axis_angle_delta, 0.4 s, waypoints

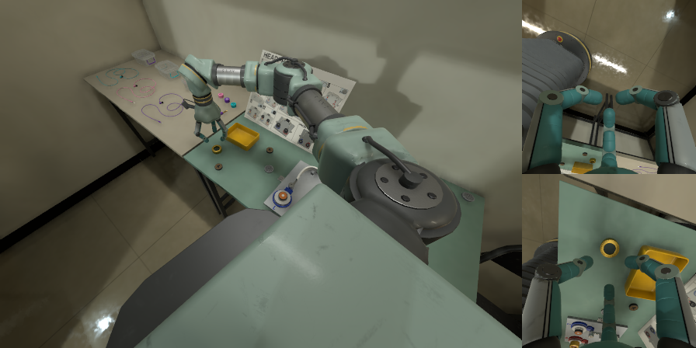R 595 -249 95, -1 0 -100, -5 -100 0, 53, tips 0 -35 147, 30 17 146, -30 17 147. L 314 371 199, 0 0 -100, 43 91 0, 22, tips 0 19 133, 17 -10 132, -17 -9 133. Base. Head -41 55. Camera 80 -46 584, 42 -37 -82, -66 -75 0

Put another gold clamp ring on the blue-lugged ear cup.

right position: 1.1 0.3 -0.3; rotation: -0.06 -0.08 1.00 4.4; gripper: 5.3; thumb: 0.0 0.0 0.0; index: -0.1 -0.1 0.0; middle: 0.0 0.0 0.0
left position: -0.1 0.0 0.0; gripper: 2.2; thumb: 0.0 -0.1 0.0; index: 0.0 0.0 0.0; middle: 0.0 0.0 0.0
base: 0.0 0.0 0.0
head: 0.1 0.0
